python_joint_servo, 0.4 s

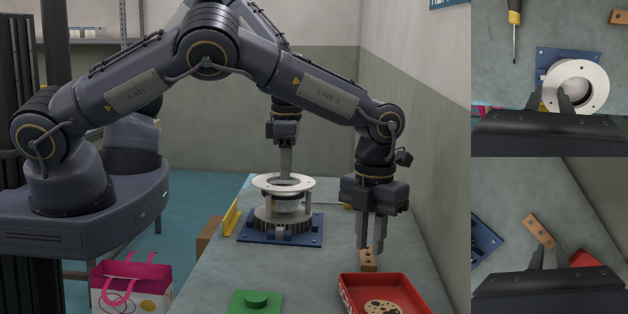R joints -1 63 11 59 -34 65 -33, 627 -145 46, 0 0 -100, 82 -58 0, 22. L joints -16 39 7 99 -29 53 41, 458 71 112, 0 0 -100, -1 -100 0, 32. Torso joints 504. Base. Camera 543 -1013 415, -17 95 -24, 98 18 0
right.servo_j([-0.009, 1.099, 0.200, 1.022, -0.585, 1.140, -0.569])
right.gripper.move(0.022)
left.servo_j([-0.273, 0.683, 0.122, 1.727, -0.512, 0.932, 0.713])
left.gripper.move(0.032)
torso.move(0.504)
base.move(0.000, 0.000, 0.000)

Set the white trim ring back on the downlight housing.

left.servo_j([-0.271, 0.686, 0.120, 1.728, -0.512, 0.926, 0.715])
left.gripper.move(0.028)
